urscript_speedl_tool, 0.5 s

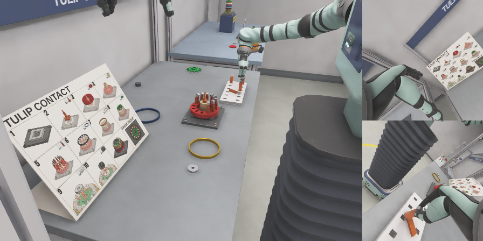R 292 471 1175, -2 100 -2, -30 -3 -95, 0, tips 13 31 104, 13 48 105, 6 37 56. L -68 62 450, 0 100 0, 99 0 -17, 81, tips 13 10 103, 18 -89 104, 3 -89 105. Base. Camera 563, 0 51 86, 100 -1 0

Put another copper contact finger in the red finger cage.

speedl(in_tool([-0.131, 0.200, -0.117, 0.03, 0.02, -0.01]), a=5) # right
rq_move(255) # right
set_thumb([0.000, 0.000, 0.000]) # right
set_index([0.000, 0.000, 0.000]) # right
set_middle([0.000, 0.000, -0.006]) # right
speedl(in_tool([-0.001, -0.001, 0.000, 0.00, 0.00, 0.00]), a=5) # left
rq_move(0) # left
set_thumb([0.000, 0.000, 0.000]) # left
set_index([0.000, 0.000, 0.000]) # left
set_middle([0.000, 0.000, 0.000]) # left
set_base([0.000, 0.000, 0.000])
